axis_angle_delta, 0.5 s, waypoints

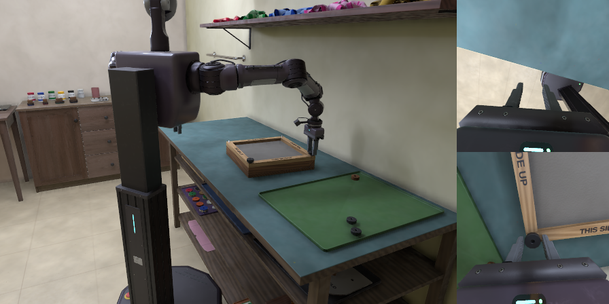R 524 -499 94, 0 0 -100, 73 68 0, 38. L 434 232 118, 0 0 -100, -44 -90 0, 40. Base. Camera -944 -839 608, 83 45 -34, 48 -88 0

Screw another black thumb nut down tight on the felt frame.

right position: -0.1 -0.1 0.1; rotation: 0.00 0.00 1.00 62.9
left position: 0.0 0.0 0.0; rotation: -0.94 -0.33 0.00 0.1
base: 0.0 0.0 0.0
